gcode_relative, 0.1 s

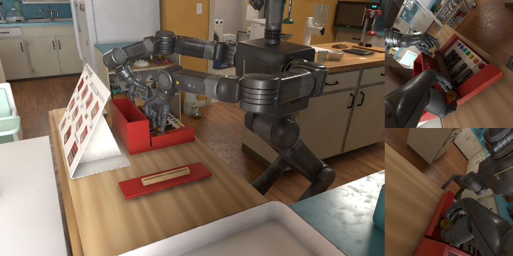R 481 -260 955, 10 13 -99, -99 10 -9, 31, tips 15 24 124, 24 69 126, 7 70 125, -10 40 65, -22 40 57. L 483 -24 954, 14 9 -99, -1 100 9, 31, tips 15 -24 124, 24 -70 125, 6 -70 126, -10 -40 66, -22 -38 59. Base. Camera 835 928 1416, -41 -81 -42, -89 45 1

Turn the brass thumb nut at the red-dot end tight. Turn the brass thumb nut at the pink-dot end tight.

T1 G91 G1 X0.0 Y0.0 Z0.0 A0.0 B0.0 C0.0 S24.7
T1 M100 (thumb) -0.2 3.9 0.0
T1 M100 (index) 0.1 -4.4 0.3
T1 M100 (middle) -0.2 -5.3 0.0
T1 M100 (little) 0.9 -1.2 1.0
T2 G91 G1 X0.0 Y0.0 Z0.0 A0.0 B0.0 C0.0 S25.0
T2 M100 (thumb) -0.4 -4.7 -0.2
T2 M100 (index) 0.0 4.1 0.0
T2 M100 (middle) 0.0 5.9 -1.0
